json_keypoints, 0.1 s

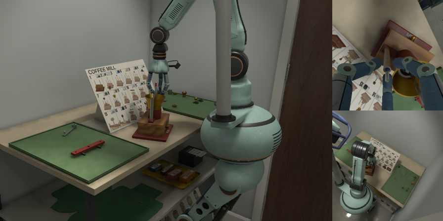R 282 99 178, -2 -1 -100, -41 91 0, 24, tips 0 -20 147, 18 10 147, -18 10 147. Base. Camera -533 1267 563, 52 -79 -32, -82 -56 6
{"arm": {"points": [285.0, 99.8, 297.7, 291.4, 78.6, 177.7, 273.4, 119.1, 177.8], "thumb": [0.0, -20.3, 146.8], "index": [17.5, 10.0, 147.2], "middle": [-17.6, 9.7, 146.7]}, "base": [0.0, 0.0, 0.000]}

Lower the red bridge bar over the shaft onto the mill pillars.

{"arm": {"points": [285.0, 99.8, 308.4, 291.6, 78.3, 188.4, 273.3, 119.5, 188.5], "thumb": [0.0, -20.2, 146.8], "index": [17.4, 10.5, 147.2], "middle": [-18.5, 9.7, 146.7]}, "base": [-0.1, 0.3, 0.000]}
